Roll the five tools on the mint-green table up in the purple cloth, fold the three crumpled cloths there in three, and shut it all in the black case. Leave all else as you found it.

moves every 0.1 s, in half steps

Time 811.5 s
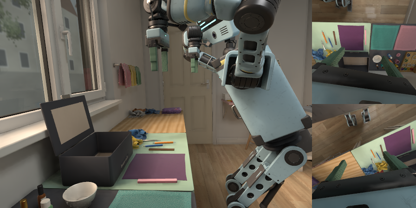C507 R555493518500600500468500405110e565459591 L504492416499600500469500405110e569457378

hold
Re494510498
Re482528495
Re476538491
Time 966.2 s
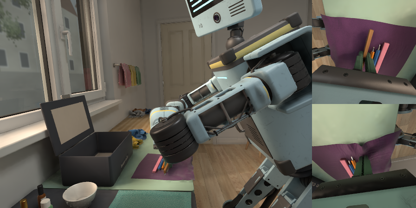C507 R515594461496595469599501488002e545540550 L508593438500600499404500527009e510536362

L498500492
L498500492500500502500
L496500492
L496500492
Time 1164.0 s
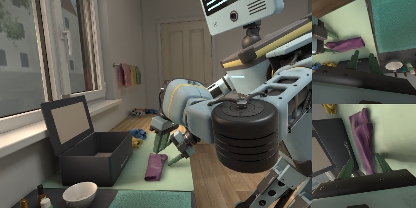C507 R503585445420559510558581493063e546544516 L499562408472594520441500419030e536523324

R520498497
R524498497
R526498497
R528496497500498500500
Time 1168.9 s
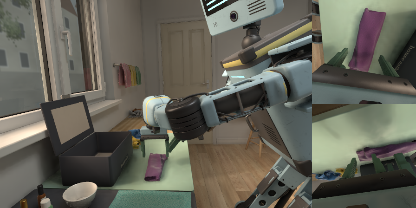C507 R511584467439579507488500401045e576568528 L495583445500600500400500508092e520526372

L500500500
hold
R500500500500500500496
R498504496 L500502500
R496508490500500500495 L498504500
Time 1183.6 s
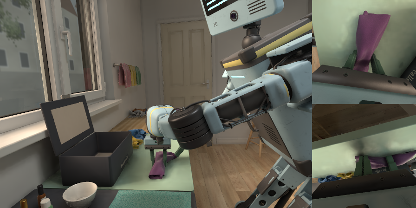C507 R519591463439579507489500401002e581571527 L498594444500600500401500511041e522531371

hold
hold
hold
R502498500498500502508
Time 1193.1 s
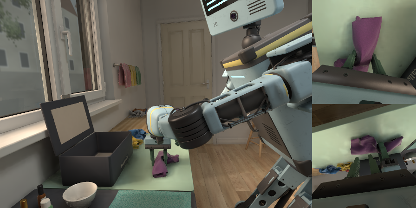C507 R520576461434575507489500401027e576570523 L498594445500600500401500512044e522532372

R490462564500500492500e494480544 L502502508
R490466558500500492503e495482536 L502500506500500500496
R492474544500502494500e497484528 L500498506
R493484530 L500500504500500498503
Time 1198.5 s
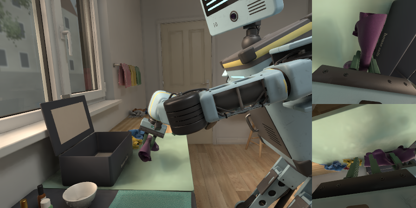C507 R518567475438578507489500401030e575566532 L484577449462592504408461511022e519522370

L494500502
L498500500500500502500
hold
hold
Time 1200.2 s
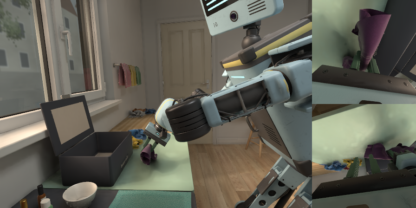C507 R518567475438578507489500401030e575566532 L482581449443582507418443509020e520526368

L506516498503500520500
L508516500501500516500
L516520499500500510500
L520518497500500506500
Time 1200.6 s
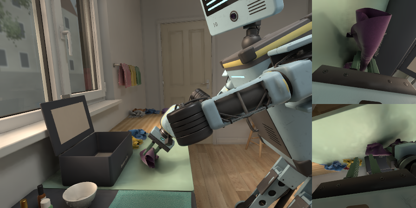C507 R518567475438578507489500401030e575566532 L485585449434575508426433509019e521529368

L522516495500500506500
L522512497
L524512497500500502500
L526508497
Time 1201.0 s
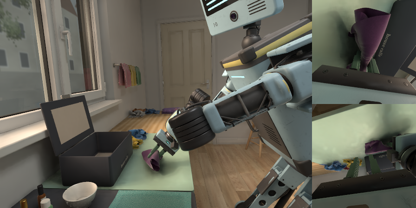C507 R518567475438578507489500401030e575566532 L490588448432573508428431508019e522532368

L528506497500500498500
L528504497
L530506497500500496500
L530508497498500494500
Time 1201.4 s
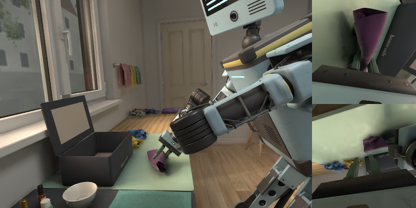C507 R518567475438578507489500401030e575566532 L495589447433574509427432508019e523534367

L528508497498500492500
L524510497498500488500
L522510497497500486500e500496500
L518508499498500488500
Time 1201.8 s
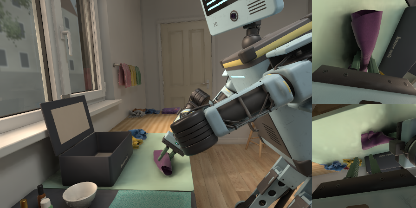C507 R518567475438578507489500401030e575566532 L501591446440579507421439509019e523534367

L512506500500500492500
hold
hold
hold
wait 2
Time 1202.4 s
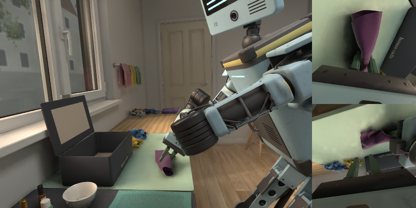C507 R518567475438578507489500401030e575566532 L502591446442581507420441509019e524534367

L498500500498502500490
L496498500498502500505
L496496500
L494496502498500500515
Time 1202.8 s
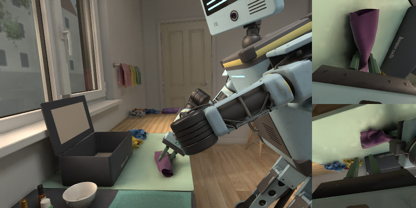C507 R518567475438578507489500401030e575566532 L502591446442581507420441510024e523534367

L494496502
L496496502
L496496500
hold
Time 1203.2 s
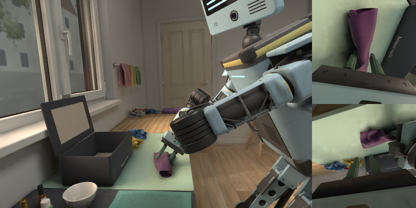C507 R518567475438578507489500401030e575566532 L501590447442581507420441510036e523533367

hold
hold
hold
L502498500
L504496500500500500505
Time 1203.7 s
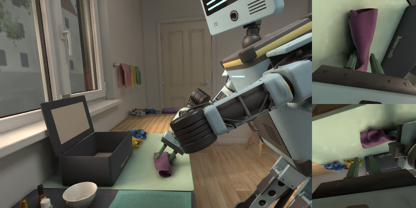C507 R518567475438578507489500401030e575566532 L501590447442581507420441510036e523533367

L506492498500500502500
L508490498502498504504
L510488498
L512488500500500504504
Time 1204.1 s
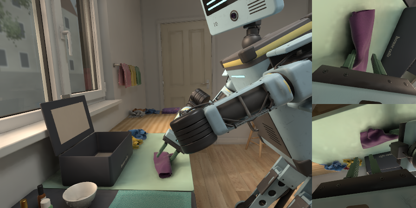C507 R518567475438578507489500401030e575566532 L502588446440580507421440509045e523533367

L514486499
L518486497500500502503
L522486497
L524486497500500500504
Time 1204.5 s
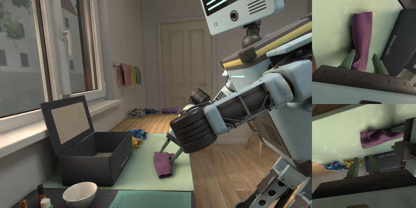C507 R518567475438578507489500401030e575566532 L506585446439579507422438509052e523533367

L520484499500500498500
L514480497502496498496
L508476498506488494500
L506472494512480490496
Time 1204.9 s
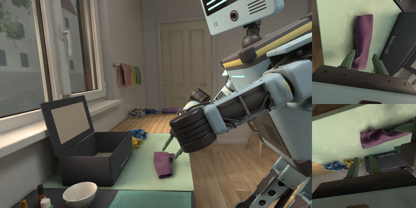C507 R518567475438578507489500401030e575566532 L509581445440580506420440505052e523532367

L504466490516476487500
L501460486516476487500e497492486
L499460486514478487500
L499462486512480490496
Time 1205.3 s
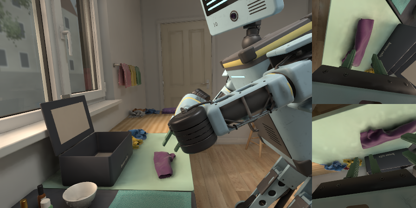C507 R518567475438578507489500401030e575566532 L510573443447585506416448484049e523532364

L502472490508486492500
L502482492504490494500
L500490496
L498496498502498500500
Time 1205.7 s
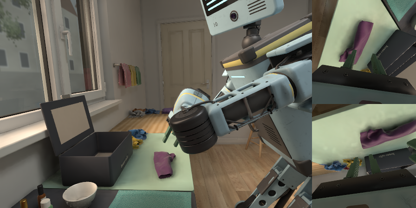C507 R518567475438578507489500401030e575566532 L510568441451587505415453476045e522531363

hold
hold
R500502500500494498500 L498502504498502498500
R500504502502486498500 L496504506498502496504
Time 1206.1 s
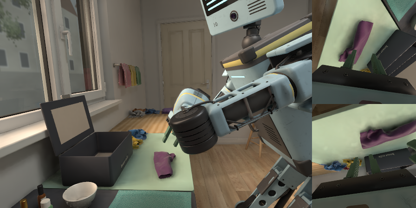C507 R518567475438579507489500401030e575566533 L510568441451587506415453475045e522531363

R500508502502478496500 L494506508498504492500
R500510502502472496500 L492508508496506490504
R500510502502470494500 L490508508496506490500
R500512502502468494500 L490510510496506488500
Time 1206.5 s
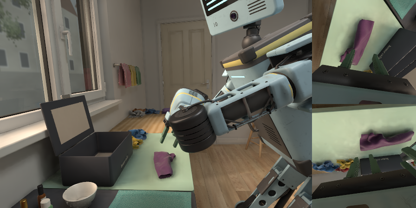C507 R518569476440580497506501400030e578563539 L509570443456590505412458479053e522530364

R500512500502466494500 L490512510496506488500
R500514500500466494500 L490512510496506488506
R500514500500466494500 L490510508494506488500
R500514500502466494500 L490510506494506488500
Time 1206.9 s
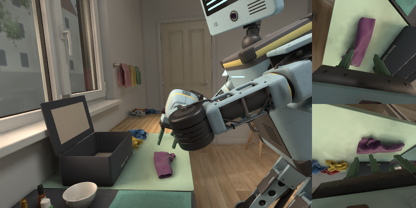C507 R518572476448583482534501406030e581560546 L506572445466594503407466486059e522530367

R500514500502468496500 L492512506496506488500
R500514500502468496500 L492514506496506488506
R500516500502466494500 L492514506496506488500
R500514498502466494500 L492512506496506490500
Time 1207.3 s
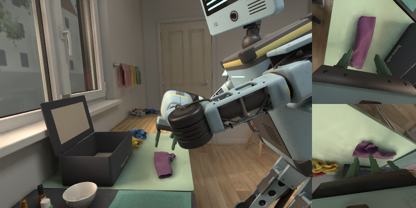C507 R518575476456585472556501417030e582556551 L504575446474597500404474491065e522530369

R500514498500466496500 L492512506496506490500
R500516496500466498500 L492514504498504488500
R498516496498468500500 L492514504500502490500
R498516496496468500500 L492514504500500490503
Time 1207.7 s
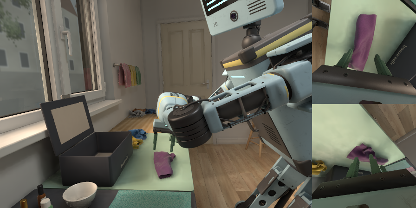C507 R517578475466586462575500434030e582553554 L503578447482598499402482495065e522531371

R498516494496466500500 L490514504500500490500
R498518494496466502500 L490514506502500490504
R498520494496466502500 L492516504502500490500
R498520494496466502500 L494516504500500490500
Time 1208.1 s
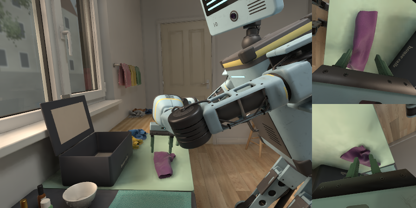C507 R517582474476584452589499454030e582552555 L501581448490599499401490495069e522532373

R498518494496466502500 L494518504500500490500
R498518494496468502500 L494518504502500492500
R500518496496466502500 L496518502502500492500
R502518496496468502500 L498518500500500490500
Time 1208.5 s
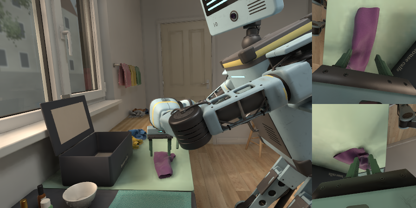C507 R516586473488583445598499478030e580551555 L500585449496600500400496495069e523533375

R502518496498478500500 L500520500
R500518498500490500500 L500522500
R500516498 L500522500e502504498
R500516498 L500522500e502504500
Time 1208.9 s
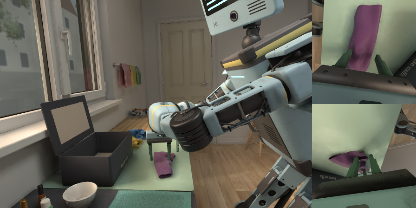C507 R517590472494582443599500489030e579552553 L500590449499600499400499495069e523535376

R500516500 L500522500e504506500
R500514500 L500522500502500498500
R502510500 L500516500
R502506498 L500510498500500500500
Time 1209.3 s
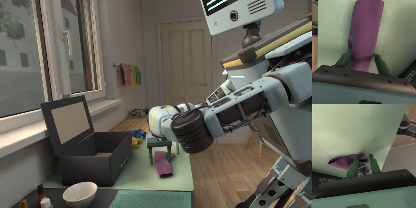C507 R517593472494582443599500488030e579553553 L500594449500600500400500495069e524536376

L500504500
hold
hold
hold
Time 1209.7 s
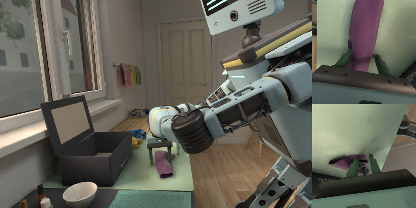C507 R517593472493582443599500488030e579553553 L500594449500600500400500495069e524536376

R498500500500500500496 L502500500500500500496
R498502500500500500489 L504500500500500500491
L506502500
R498500500500500500492 L506502500500498500495
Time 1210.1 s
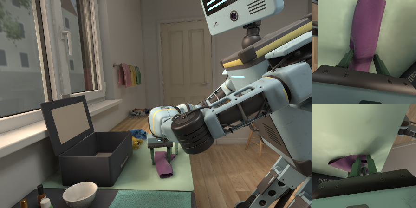C507 R516593472493582443599500488019e579553552 L501594449500600500400500495060e524537376

L506500500
R498502500500500500496 L504500500500500500493
L506500500
L506502500500500500495
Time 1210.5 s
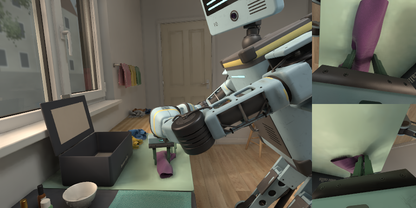C507 R516593472493582443599500488006e579553552 L502595449500600500400500494048e524537375

R498504502500500500500 L506500500
L504500502
hold
L502500500
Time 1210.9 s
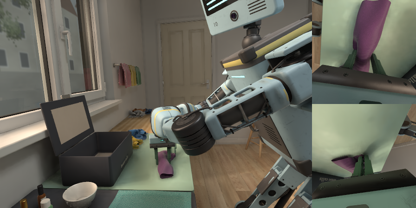C507 R516593472493582443599500488006e579553552 L503595449500600500400500494043e525537375

hold
hold
hold
L500502502500500500497
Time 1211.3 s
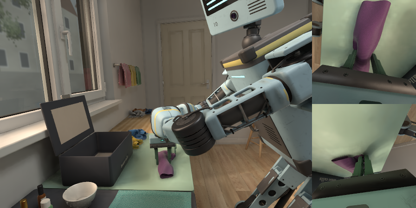C507 R516593472493582443599500488006e579553552 L503595449500600500400500494043e525537375

hold
L500500500500500500497
hold
L498500500500500500497
